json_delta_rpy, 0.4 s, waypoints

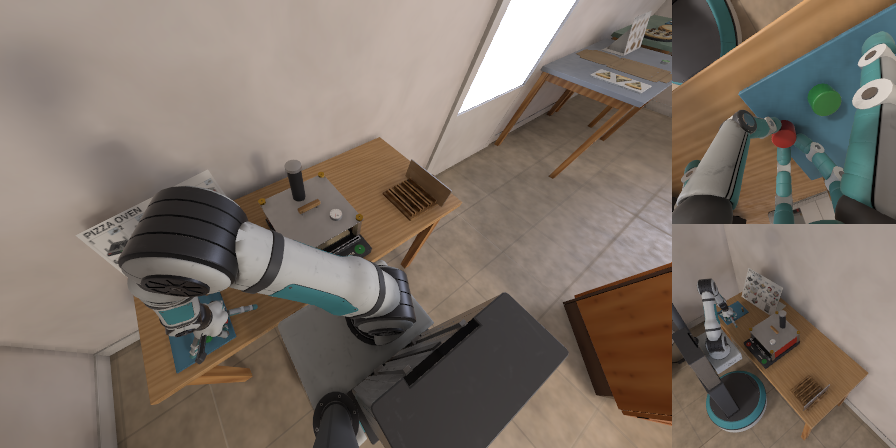R 337 398 30, 18 0 -98, 97 16 17, 24, tips 0 -19 146, 110 -35 132, 12 16 146, -12 16 146, -110 -36 132. Base. Camera 2 152 844, 47 -30 -83, -53 -85 0

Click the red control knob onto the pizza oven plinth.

{"arm": {"position": {"x": -0.1, "y": -12.3, "z": 56.2}, "grip": 0.05, "thumb": {"thumb_x": 0.0, "thumb_y": 25.2, "thumb_z": -17.2}, "index": {"index_x": -9.1, "index_y": 3.0, "index_z": 7.0}, "middle": {"middle_x": -14.1, "middle_y": -18.2, "middle_z": -14.3}, "ring": {"ring_x": 13.7, "ring_y": -18.3, "ring_z": -13.4}, "little": {"little_x": 9.2, "little_y": 3.1, "little_z": 7.0}}}
